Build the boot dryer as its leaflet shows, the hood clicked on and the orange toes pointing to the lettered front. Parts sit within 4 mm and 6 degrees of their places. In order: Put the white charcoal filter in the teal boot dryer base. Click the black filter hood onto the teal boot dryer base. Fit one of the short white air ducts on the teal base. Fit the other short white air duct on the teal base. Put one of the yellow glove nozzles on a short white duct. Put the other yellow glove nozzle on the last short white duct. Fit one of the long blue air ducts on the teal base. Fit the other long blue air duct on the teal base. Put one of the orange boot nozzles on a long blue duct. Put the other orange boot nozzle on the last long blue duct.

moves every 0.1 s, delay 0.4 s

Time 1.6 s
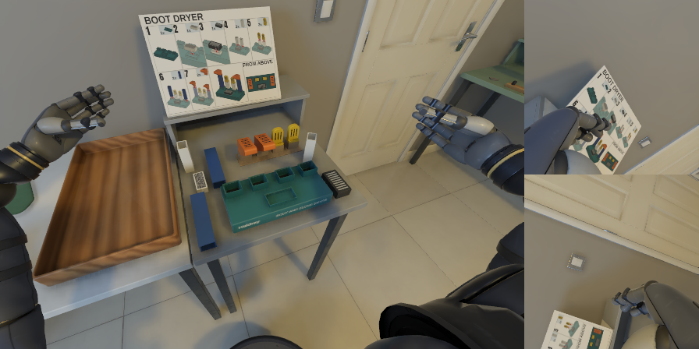C548 R578553342424483562556529577096t515488623i521606624m504606625r487607622l472604602e592625253 L421555347591483538540507408096t515512623i521394624m504394625r487393622l472396602e404618247

hold
R500497500 L500497500
R500491500e500491500 L500491500e500491500
R500483500e499482499 L500483500e500482500
R500476499e501477501 L500476499e500477500
R500474499e504476503 L500474499e498477502
R500476500e503478503 L500476500e499478501
R500479500e500479501 L500480501e500480500
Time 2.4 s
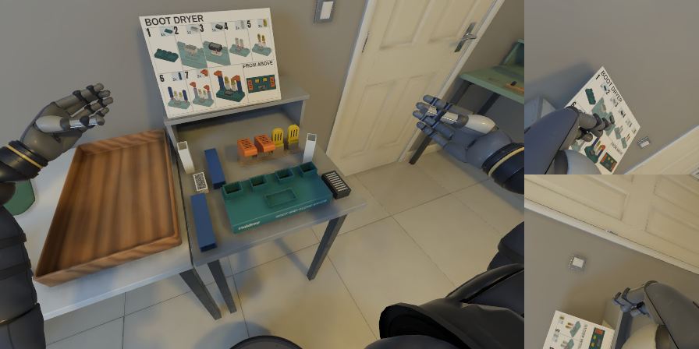C548 R578553342424483562556529577096t515488623i521606624m504606625r487607622l472604602e593626253 L421555347591483538540507408096t515512623i521394624m504394625r487393622l472396602e404619247

R500483500e497481497 L500483500e501481499
R500490500e494486494 L500489499e503486497
hold
hold
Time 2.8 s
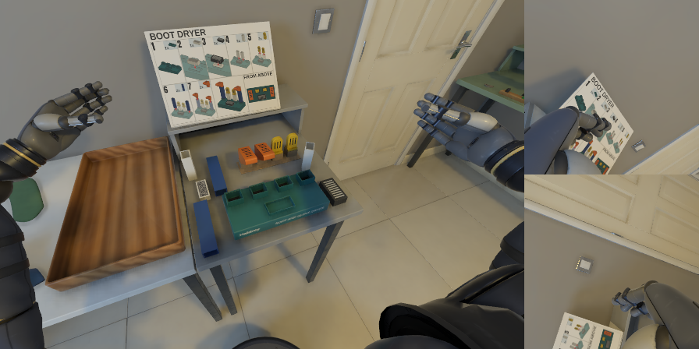C548 R578551342424483562556529577096t515488623i521606624m504606625r487607622l472604602e594625254 L421553347591483538540507408096t515512623i521394624m504394625r487393622l472396602e404618248

hold
L500499501
hold
R500499499 B500500497
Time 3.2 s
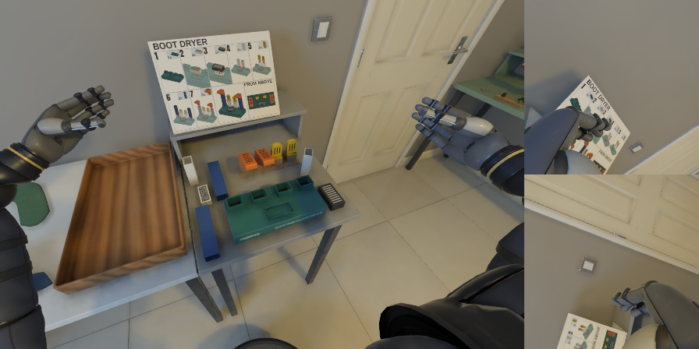C548 R578554342424483562556529577096t515488623i521606624m504606625r487607622l472604602e592625253 L421555347591483538540507408096t515512623i521394624m504394625r487393622l472396602e405618248

B500500490
B500500479
R501500500 B500500467
L502500501 B500500456
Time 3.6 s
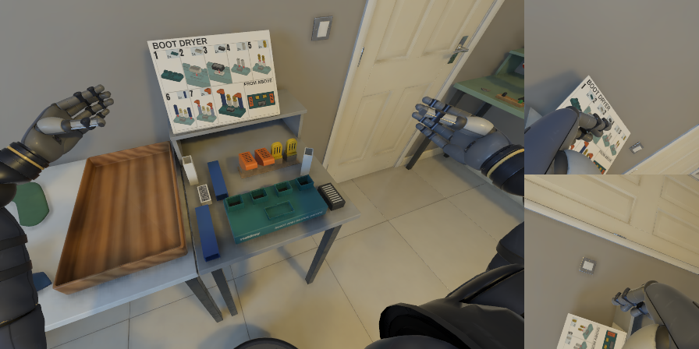C548 R578553342424483562556529577096t515488623i521606624m504606625r487607622l472604602e592625253 L421555347591483538540507408096t515512623i521394624m504394625r487393622l472396602e405618247

R502500499 B500500447
B500500439
L501499500 B500500432
B500500427
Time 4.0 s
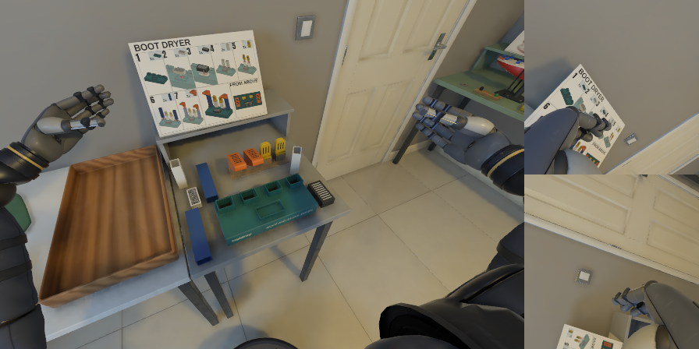C548 R578553341424483562556529577096t515488623i521606624m504606625r487607622l472604602e592625254 L421555347591483538540507408096t515512623i521394624m504394625r487393622l472396602e404618246

R501500500 B500500424
L501500500 B500500422
B500500421
B500500422
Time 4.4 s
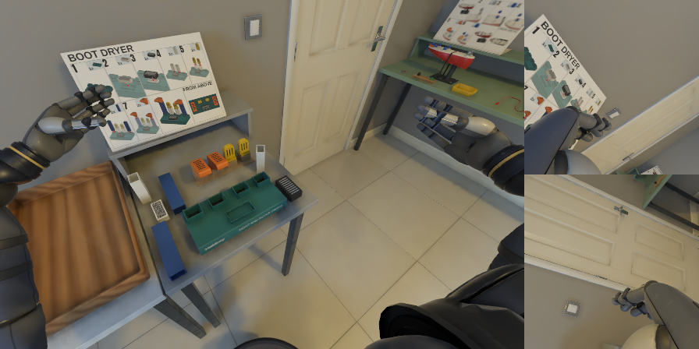C548 R578553341424483562556529577096t515488623i521606624m504606625r487607622l472604602e592625255 L421555347591483538540507408096t515512623i521394624m504394625r487393622l472396602e404618245

B500500426
B500500431
B500500437
L499500499 B500500444
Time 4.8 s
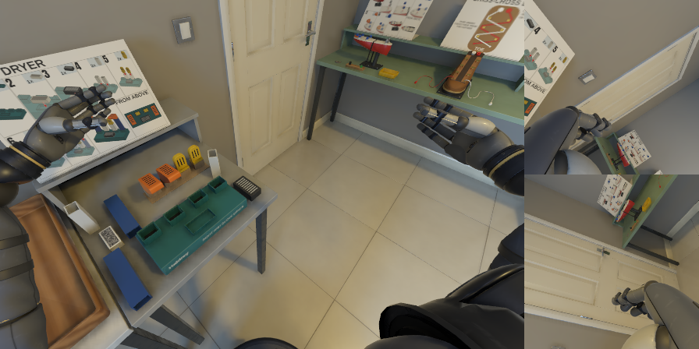C548 R579553341424483562556529577096t515488623i521606624m504606625r487607622l472604602e591625255 L421555348591483538539507408096t515512623i521394624m504394625r487393622l472396602e404618245

B500500453
B500500463
L498500499 B500500474
R498499500 B500500485
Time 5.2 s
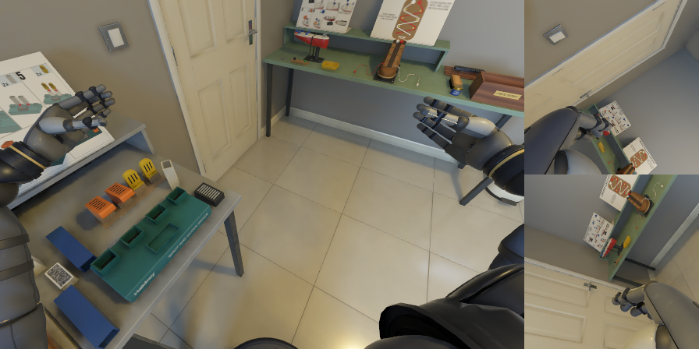C548 R579553341424483562556529577096t515488623i521606624m504606625r487607622l472604602e592625255 L421555348591483538539507408096t515512623i521394624m504394625r487393622l472396602e404618246

R497499501 L498500499 B502500495
R498500500 B511500500
B526500501
B540500500
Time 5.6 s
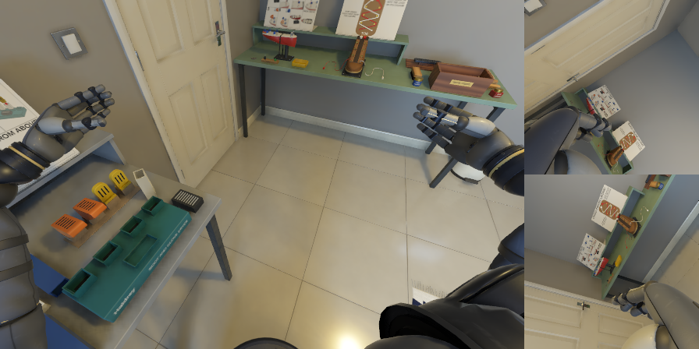C548 R579553341424483562556529577096t515488623i521606624m504606625r487607622l472604602e592625253 L421555347591483538540507408096t515512623i521394624m504394625r487393622l472396602e404618247

B550500500
B557500500
B559500500
L500499499 B555500500
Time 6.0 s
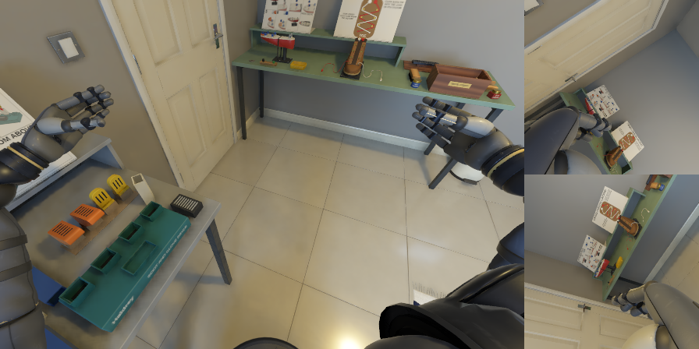C547 R578553342424482562556528578096t515488623i521606624m504606625r487607622l472604602e593626253 L420555347591483538540507409096t515512623i521394624m504394625r487393622l472396602e405618247

B547500500
B537500500
B523500500
B509500501
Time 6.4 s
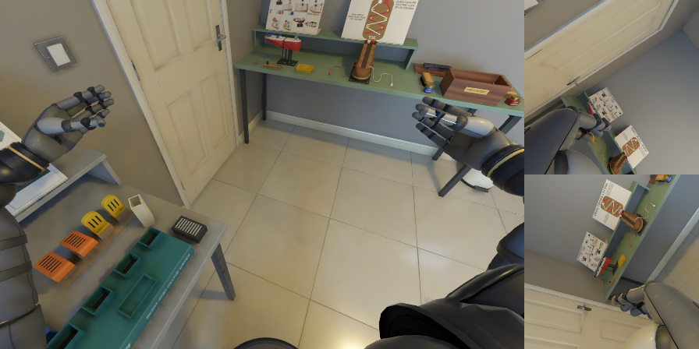C548 R578553341424483562556529577096t515488623i521606624m504606625r487607622l472604602e594625250 L421555347591483538540507408096t515512623i521394624m504394625r487393622l472396602e406618244

B501500508
B499500520
R499499500 B499500533
L497502502 B500500545
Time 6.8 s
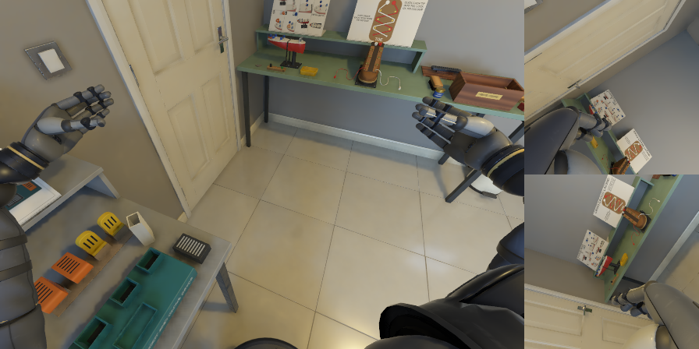C548 R578554341424483562556529577096t515488623i521606624m504606625r487607622l472604602e593625251 L421556347591483538539506408096t515512623i521394624m504394625r487393622l472396602e405618246

L497501501 B500500555
R499500500 L498500498 B500500563
B500500569
R499500499 B500500574
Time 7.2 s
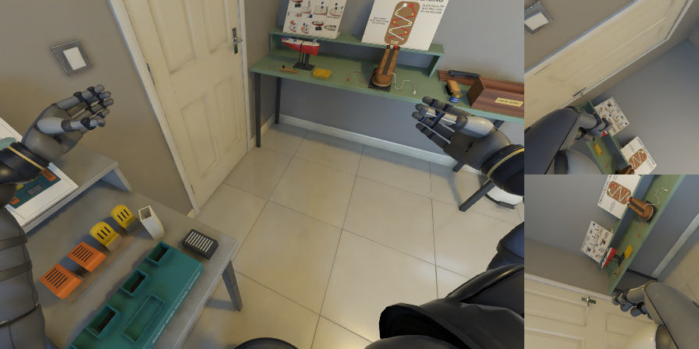C548 R578553342424483562556529577096t515488623i521606624m504606625r487607622l472604602e593625252 L421555347591483538540507408096t515512623i521394624m504394625r487393622l472396602e405618249

B500500576
B500500576
B500500574
L500499499 B500500570
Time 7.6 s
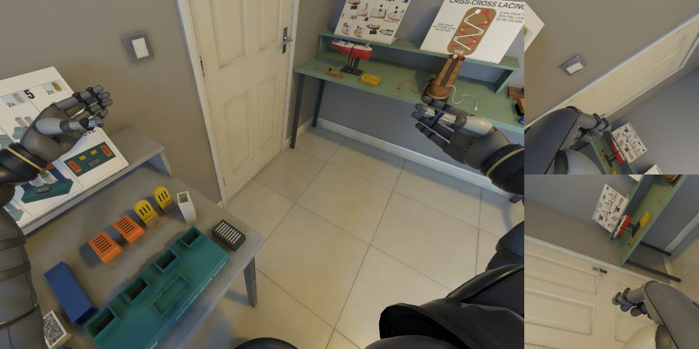C548 R578553342424483562556529577096t515488623i521606624m504606625r487607622l472604602e593625251 L420555347591483538540507408096t515512623i521394624m504394625r487393622l472396602e405618250

B500500564
R501500500 B500500555
L501500501 B500500545
B500500534
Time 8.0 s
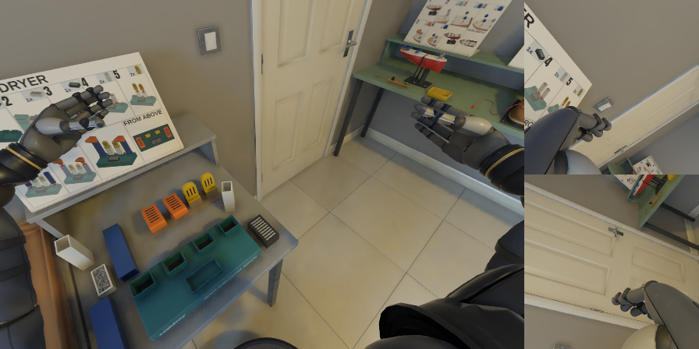C548 R578553342424483562556529577096t515488623i521606624m504606625r487607622l472604602e593625251 L420555347591483538540507408096t515512623i521394624m504394625r487393622l472396602e405618250

R502500499 B500500522
L502500500 B500500510
R502500499 L502500501
hold
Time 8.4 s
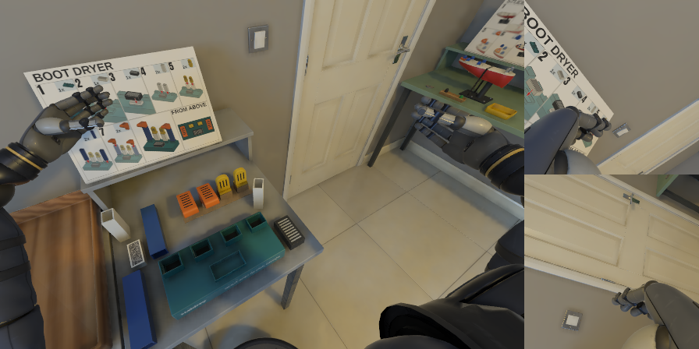C548 R578553342424483562556529577096t515488623i521606624m504606625r487607622l472604602e593625252 L420555347591483538540507408096t515512623i521394624m504394625r487393622l472396602e405618249

hold
hold
hold
hold
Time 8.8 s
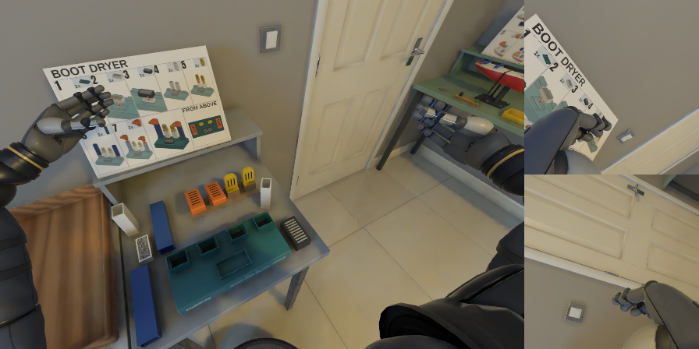C548 R578553341424483562556529577096t515488623i521606624m504606625r487607622l472604602e592625253 L421555347591483538540507408096t515512623i521394624m504394625r487393622l472396602e405618247

Li498500500m500512501r500507501l500501500
Li496500500m500543488r500533498l502518507
Li495500500m501558464r502561474l505549500
Lm502541455r502553453l507561474
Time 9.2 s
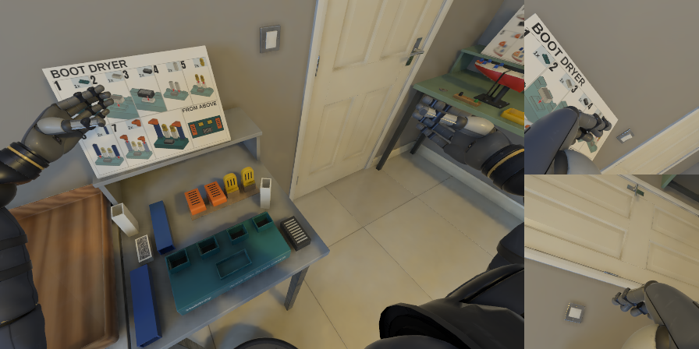C548 R578553341424483562556529577096t515488623i521606624m504606625r487607622l472604602e593625253 L420555347591483538540507408096t515512623i521394624m504394625r487393622l472396602e405618248

Li498500500m502518467r504528453l505542452
Lm501504487l503514463
Lm500502493r500501492l500500482
Lr500500498l500499496
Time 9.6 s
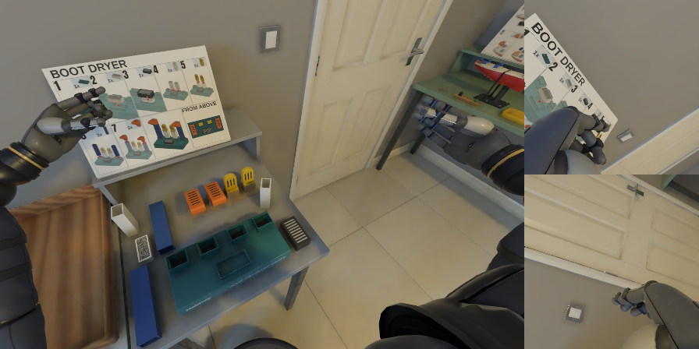C548 R578553341424483562556529577096t515488623i521606624m504606625r487607622l472604602e592625253 L420555347591483538540507408075t515512623i517395624m505448600r487447607l474435607e405618247

L499505497t500495501i500504501m500500497r500499496l500499497
L497515491
L495526484499500502500t500495501i500505501
L493535478497499506500
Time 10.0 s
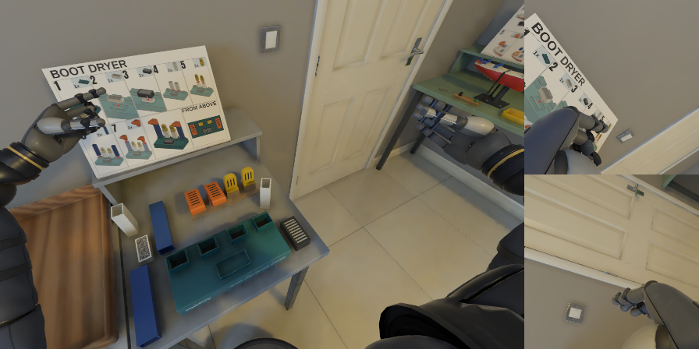C548 R578553341424483562556529577096t515488623i521606624m504606625r487607622l472604602e592625253 L420555347591483538540507408072t515512623i515395624m506457576r490461570l478462562e405618247

L493541475494499511500
L495544475491499516500
L496544476489498519500
L497543476489498521500
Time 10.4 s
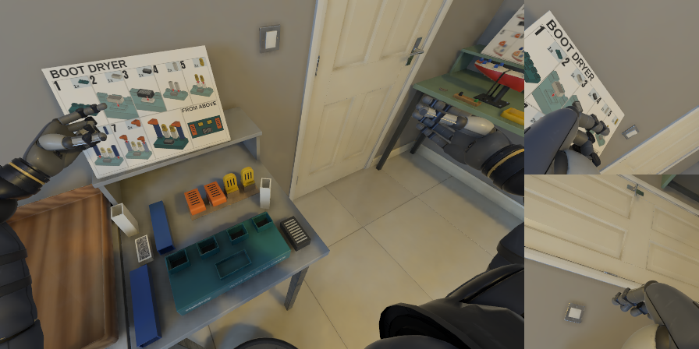C548 R578553341424483562556529577096t515488623i521606624m504606625r487607622l472604602e592625253 L419564342591485539540507409063t515507624i515400625m506457574r490460566l478461560e405621242

L497543476489498521500
L497543477488498521500
L497543480488498521500
L497544482488498521500e494494477
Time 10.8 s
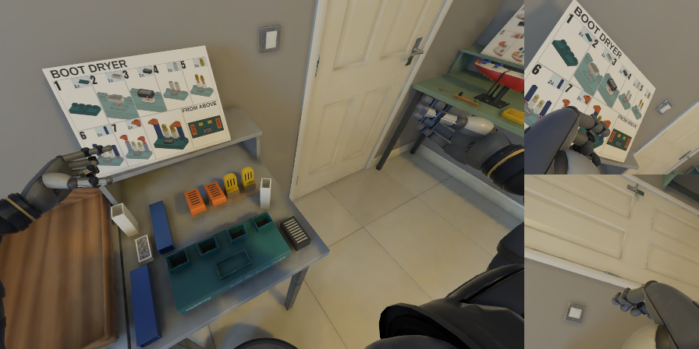C548 R578553341424483562556529577096t515488623i521606624m504606625r487607622l472604602e593625253 L417584332590513542541504409062t515506624i515401625m506457574r490460566l478461560e401623226

L497544485488498521500
L496543488488498522500
L495543493488497522500
L495544498488497521500
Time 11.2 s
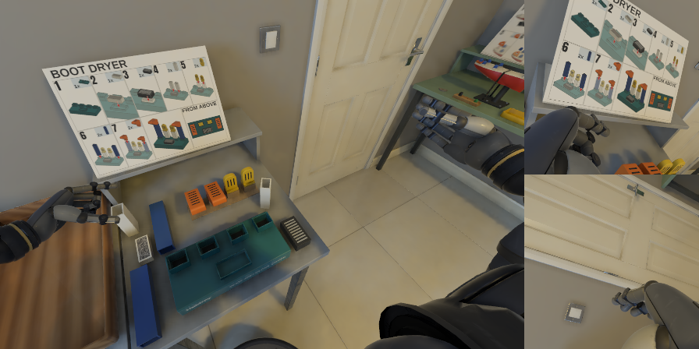C548 R578553342424483562556529577096t515488623i521606624m504606625r487607622l472604602e593625253 L415604322579547539544502410062t515506624i515401625m506457574r490460566l478461560e396620211

L496545502489498518500
L498543505493499512500
L500537506497499507500
L502527504
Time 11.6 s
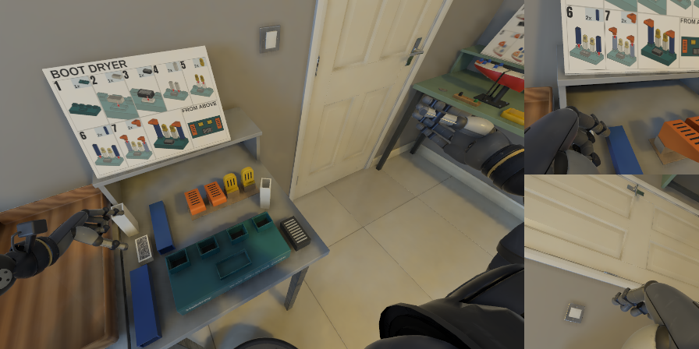C548 R578553342424483562556529577096t515488623i521606624m504606625r487607622l472604602e592625253 L412624318557576531547501412062t515506624i515401625m506457574r490460566l478461560e394618206

L502516502
L501507501
hold
hold
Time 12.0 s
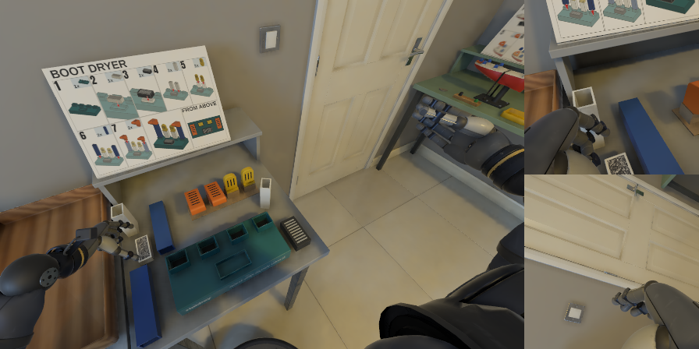C548 R578553341424483562556529577096t515488623i521606624m504606625r487607622l472604602e592625253 L411642319544587524548500412062t515506624i515401625m506457574r490460566l478461560e396620207

hold
L503506501500501500500
L505512501
L505514501
L504512501
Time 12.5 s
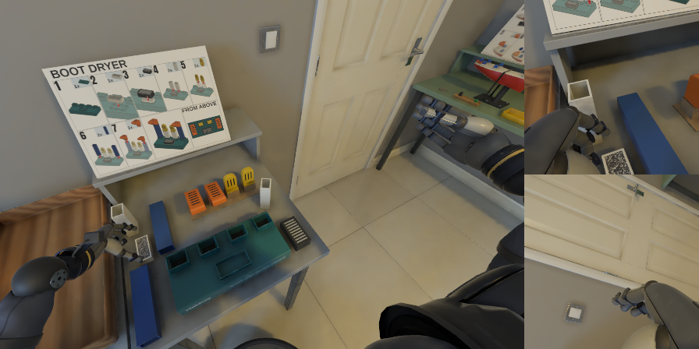C548 R578553341424483562556529577096t515488623i521606624m504606625r487607622l472604602e592625253 L411645320544587525548501413062t515506624i515401625m506457574r490460566l478461560e398621207

L503510501
L502508501
L501507501
L501505501
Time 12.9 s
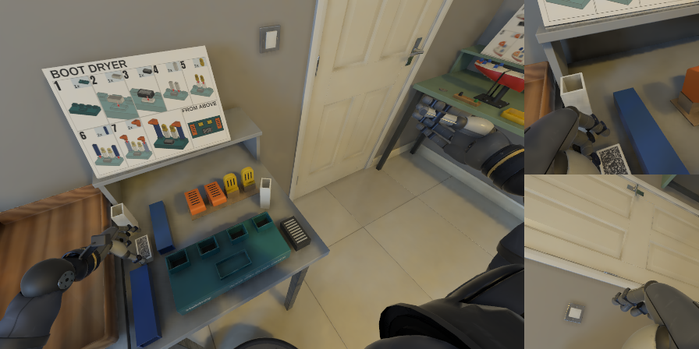C548 R578553341424483562556529577096t515488623i521606624m504606625r487607622l472604602e592625253 L413649320544587524548500412062t515506624i515401625m506457574r490460566l478461560e400622207

L501503501
L500502500
L500501500
hold
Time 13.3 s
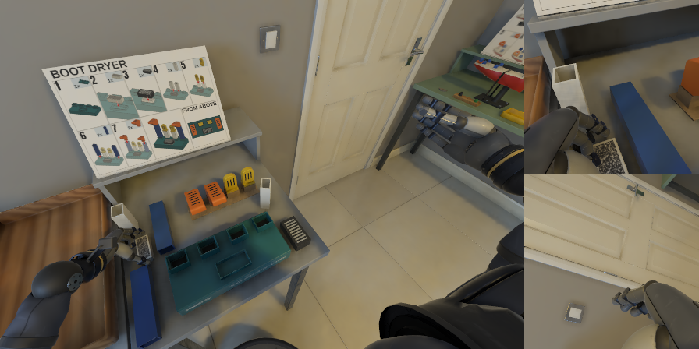C548 R578553341424483562556529577096t515488623i521606624m504606625r487607622l472604602e592625253 L414653321544587524548500412062t515506624i515401625m506457574r490460566l478461560e401623207

hold
Lt500495500i500506500
hold
Lt500496500i500505500
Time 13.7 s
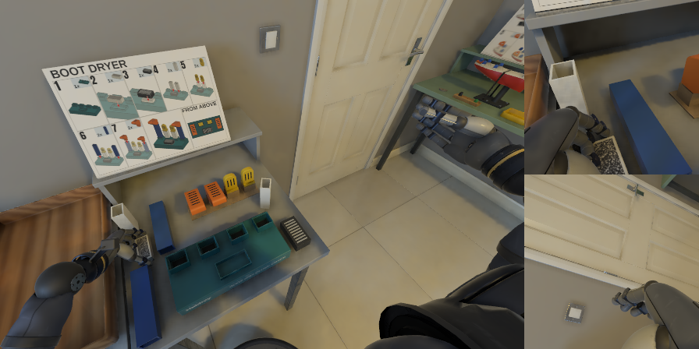C548 R578553341424483562556529577096t515488623i521606624m504606625r487607622l472604602e592625253 L414654321544587524548500412062t515506624i515401625m506457574r490460566l478461560e402623207

Lt500496500i500505500
Lt500495500i500506500
hold
Lt500484501i500515501m500500497r500500498l501500498
Lt501473500i501526499r500500497
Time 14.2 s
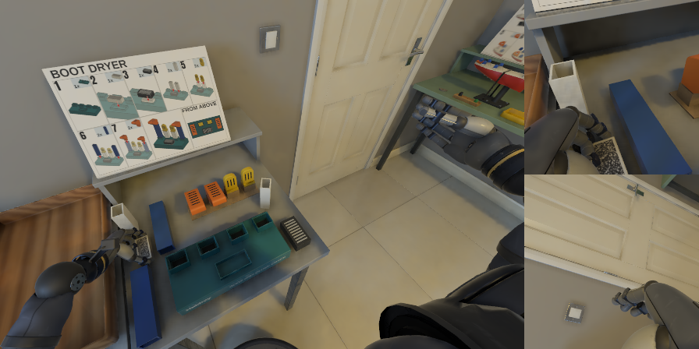C548 R578553341424483562556529577096t515488623i521606624m504606625r487607622l472604602e592625253 L414654321544587524548500412054t515501624i515407625m506457574r490460566l478461560e402623207

Lt502469499i502530498m500500497r500500497l501499497
Lt502469498i503531497m500500497r500500497
Lt501469498m500500497r500500497l501500498
Li502531497m500500497r500500497l500500498
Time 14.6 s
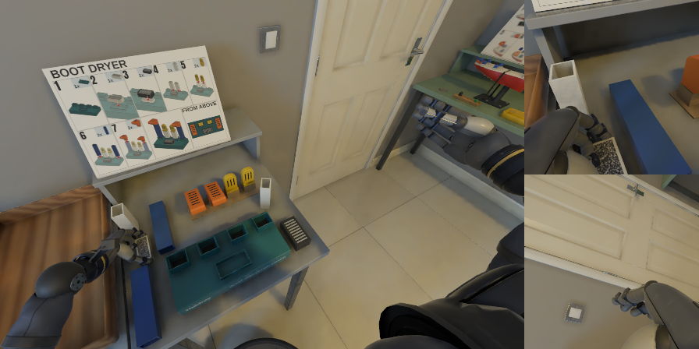C548 R578553341424483562556529577096t515488623i521606624m504606625r487607622l472604602e592625253 L414654321544587524548501412051t515499624i515409625m506456573r490460565l479461558e402623207

Lm500500497r500500497l500500498
L500495500
L500487500t502469498m500500497r500499497l500499498
L504477500500503499500
L510468500499508498500m500499497l500499498
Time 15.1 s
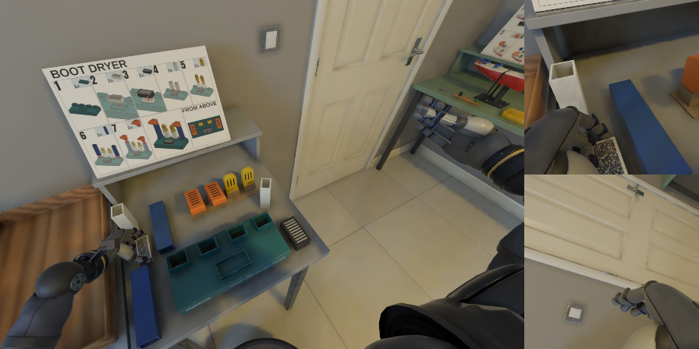C548 R578553341424483562556529577096t515488623i521606624m504606625r487607622l472604602e592625253 L414654321544587524548501412050t515498625i516410626m506456568r490460561l479460555e402623207

L517465500499514498500
L524468499499520498500r500499499l500499499
L530474498499524497500
L534479497499526496500
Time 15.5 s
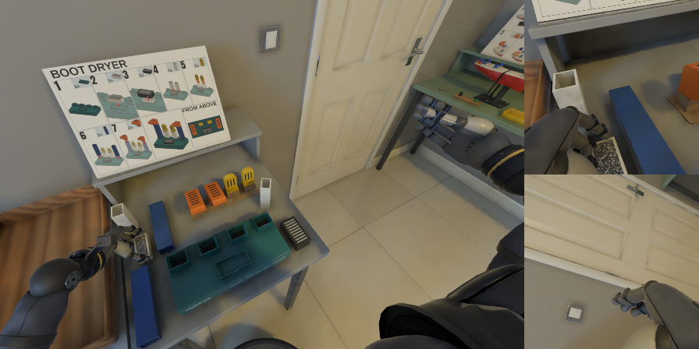C548 R578553341424483562556529577096t515488623i521606624m504606625r487607622l472604602e592625253 L415649321545586524546500411050t515498625i515410626m506456565r490459558l478459553e400622208

L537483495500526496500r499499499
L539486494500526496500
L540489493499526496500
L541492492499526496500
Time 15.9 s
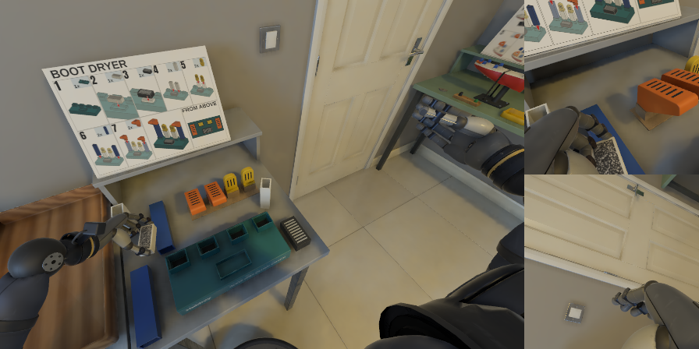C548 R578553341424483562556529577096t515488623i521606624m504606625r487607622l472604602e592625253 L425635320552585509521498402051t515498625i515410625m506455563r490458556l478458551e392617215

L542495491499525496500
L543497490499525496500
L542498489500526496500e518506528
L541499490500526496500
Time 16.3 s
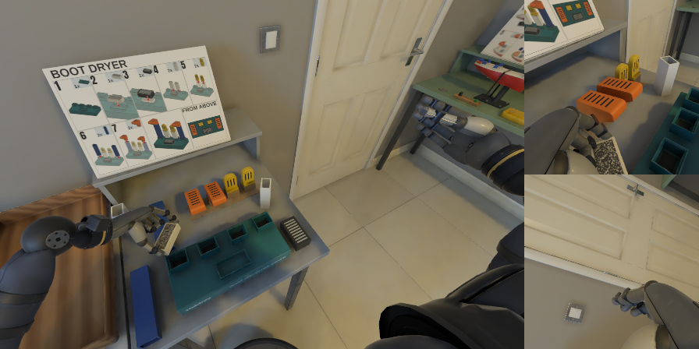C548 R578553341424483562556529577096t515488623i521606624m504606625r487607622l472604602e592625253 L442629316555582487482497402051t515498625i515410625m506455563r490458556l478458551e391615226

L539501491499525496500
L537503491499525496500
L534507492499524497500
L530511493500520498500
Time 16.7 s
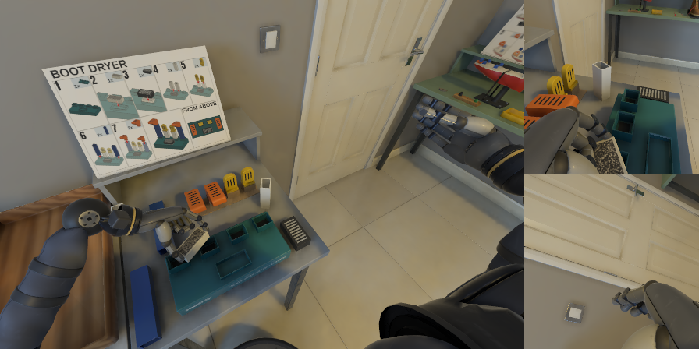C548 R578553341424483562556529577096t515488623i521606624m504606625r487607622l472604602e593625253 L460627311551579465446498416051t515498625i515410625m506455563r490458556l478458551e397617237

L523514495500513498500
L513516497500506499500
L505513498
L501506499500500500500
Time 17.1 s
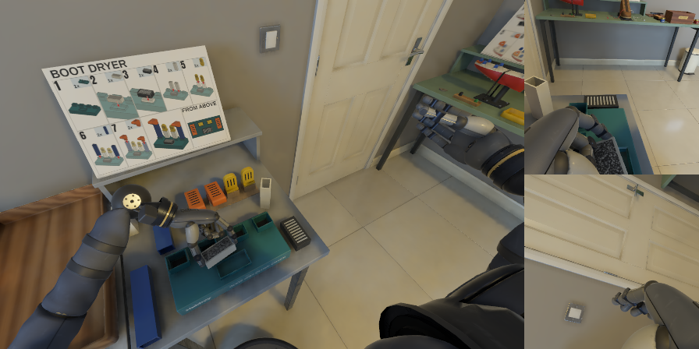C548 R578553341424483562556529577096t515488623i521606624m504606625r487607622l472604602e593625253 L476629306538576447418501442051t515498625i515410625m506455563r490458556l478458551e406617250

hold
hold
hold
L500502499503500503500
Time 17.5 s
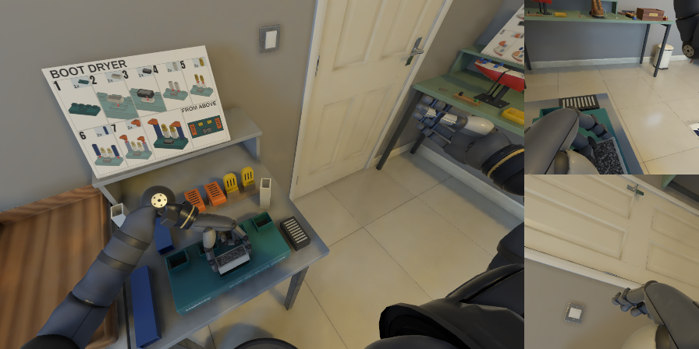C548 R578553341424483562556529577096t515488623i521606624m504606625r487607622l472604602e592625253 L482635304532575443412502453051t515498625i515410625m506455563r490458556l478458551e411619253

L500505499505499506500
L500506499504499504500
L500505500
L499504500
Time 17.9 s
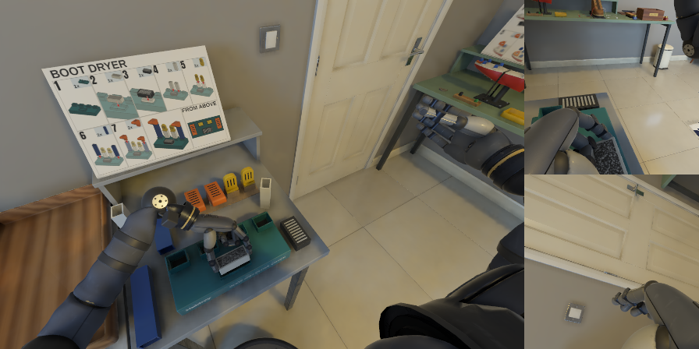C548 R578553341424483562556529577096t515488623i521606624m504606625r487607622l472604602e592625253 L482635304532575443412502453051t515498625i515410625m506455563r490458556l478458551e412619253

L499502501t503469498r500499500
L498501502
L498500503501500501500
L499501501504500502500
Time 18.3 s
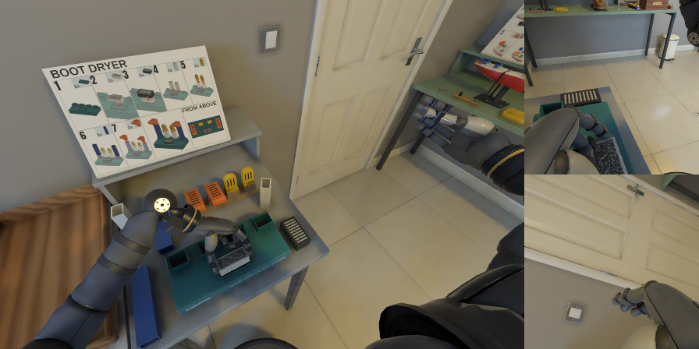C548 R578553342424483562556529577096t515488623i521606624m504606625r487607622l472604602e592625253 L482638304529580447412500452051t515498625i515410625m506455563r490458556l478458551e411619252

L501503499507500504500
L502505497508500505500
L502506497508500504500
L501504497505500503500
